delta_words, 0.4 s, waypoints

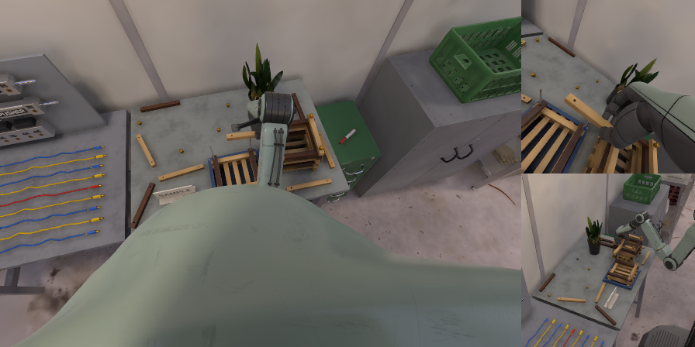R -10 668 482, 0 100 -5, -20 5 98, 13, tips 21 43 148, 29 76 148, 5 74 146, -14 49 80. Base. Camera 878, 0 90 44, 100 0 0

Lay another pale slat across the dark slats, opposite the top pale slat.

R left 82 down 14 near 4 ccw 8 close 13t501516494i500492498m500493497r500500500 B500500500
